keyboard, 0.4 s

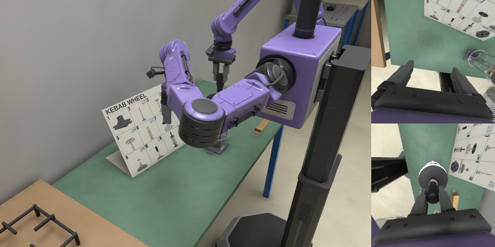R 139 515 1125, 0 100 0, -90 0 44, 29. L -34 538 890, 0 100 0, 56 0 83, 94. Base. Camera 865, 0 55 84, 100 0 0

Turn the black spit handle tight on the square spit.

R> z13
